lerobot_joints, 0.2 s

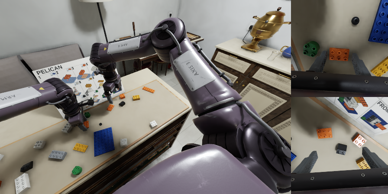R joints 111 15 -129 67 -66 31 -76, 608 -152 103, 0 0 -100, 62 -78 0, 108. L joints 105 9 -127 73 -60 23 -126, 566 72 32, 0 0 -100, -98 20 0, 59. Torso joints 711. Base. Camera 124 -45 581, 56 -38 -73, -56 -83 0
{"right_j1.pos": 111.1, "right_j2.pos": 14.8, "right_j3.pos": -128.9, "right_j4.pos": 67.1, "right_j5.pos": -66.2, "right_j6.pos": 30.9, "right_j7.pos": -76.3, "right_grip.pos": 98, "left_j1.pos": 104.6, "left_j2.pos": 9.0, "left_j3.pos": -127.1, "left_j4.pos": 73.2, "left_j5.pos": -59.7, "left_j6.pos": 23.1, "left_j7.pos": -125.9, "left_grip.pos": 54, "t1.pos": 710.6, "forward.pos": 0.0, "left.pos": 0.0, "turn_left.pos": 0.0}

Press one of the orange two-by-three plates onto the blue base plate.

{"right_j1.pos": 111.1, "right_j2.pos": 14.7, "right_j3.pos": -129.0, "right_j4.pos": 67.1, "right_j5.pos": -66.2, "right_j6.pos": 30.9, "right_j7.pos": -76.3, "right_grip.pos": 98, "left_j1.pos": 104.6, "left_j2.pos": 8.9, "left_j3.pos": -127.1, "left_j4.pos": 73.0, "left_j5.pos": -59.8, "left_j6.pos": 23.2, "left_j7.pos": -126.0, "left_grip.pos": 18, "t1.pos": 710.6, "forward.pos": -0.1, "left.pos": 0.1, "turn_left.pos": 0.0}
